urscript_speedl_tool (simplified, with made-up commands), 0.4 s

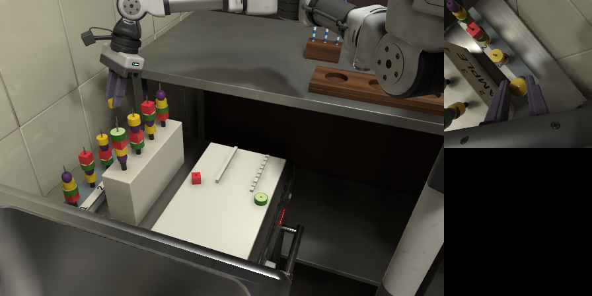R -255 471 832, -28 93 -25, -67 0 74, 24. Base. Camera 664, 1 59 81, 100 -1 0

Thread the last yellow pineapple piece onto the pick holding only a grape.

speedl(in_tool([-0.007, 0.000, 0.019, 0.00, 0.00, 0.00]), a=5)
rq_move(208)
set_base([0.000, 0.000, 0.000])
